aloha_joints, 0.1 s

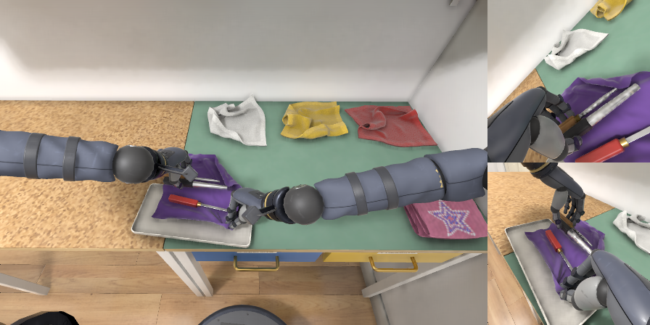R joints 79 29 -116 119 -155 35 -82, 370 59 842, -27 38 -88, 83 56 0, 0, tips 14 40 125, 21 50 125, 4 48 126, -13 47 122, -28 49 109. L joints 93 56 -123 124 30 -54 86, 479 207 858, 1 0 -100, -99 13 -1, 30, tips 16 -24 124, 21 -70 125, 4 -69 125, -13 -68 122, -27 -66 110. Torso joints 694. Base. Head 5 52. Camera 125 7 1399, 61 5 -79, 9 -100 0
[1.616, 0.984, -2.144, 2.164, 0.525, -0.940, 1.510, 0.31, 0.016, -0.024, 0.124, 0.021, -0.070, 0.125, 0.004, -0.069, 0.125, -0.013, -0.068, 0.122, -0.027, -0.066, 0.110, 1.377, 0.513, -2.022, 2.082, -2.700, 0.603, -1.425, 0.00, 0.014, 0.040, 0.125, 0.021, 0.050, 0.125, 0.004, 0.048, 0.126, -0.013, 0.047, 0.122, -0.028, 0.049, 0.109, 0.694, 0.000, 0.000, 0.000, 0.086, 0.906]

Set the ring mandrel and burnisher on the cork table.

[1.605, 1.001, -2.141, 2.208, 0.499, -0.970, 1.527, 0.16, 0.016, -0.052, 0.115, 0.021, -0.054, 0.120, 0.004, -0.060, 0.122, -0.012, -0.064, 0.121, -0.027, -0.065, 0.110, 1.378, 0.514, -2.022, 2.084, -2.701, 0.605, -1.424, 0.00, 0.017, 0.063, 0.116, 0.019, 0.038, 0.121, 0.005, 0.041, 0.122, -0.013, 0.048, 0.122, -0.028, 0.049, 0.109, 0.694, 0.000, 0.000, 0.000, 0.085, 0.906]
